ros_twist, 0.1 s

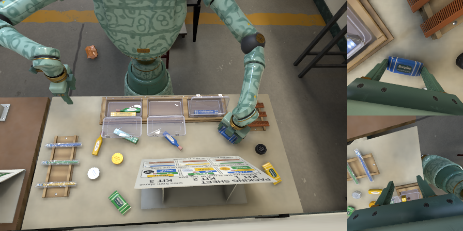R 396 -290 132, 1 0 -100, -100 0 -1, 60. L 542 378 8, 0 0 -100, 73 68 0, 87. Base. Camera 876 56 883, -44 8 -89, 6 100 6

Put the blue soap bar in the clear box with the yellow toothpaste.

right_twist: {linear: {x: 0.000, y: 0.000, z: 0.000}, angular: {x: 0.00, y: 0.00, z: 0.00}}
right_gripper: {position: 0.060}
left_twist: {linear: {x: -0.006, y: -0.008, z: 0.140}, angular: {x: 0.00, y: 0.00, z: 0.00}}
left_gripper: {position: 0.076}
cmd_vel: {linear: {x: 0.000, y: 0.000}, angular: {z: 0.00}}
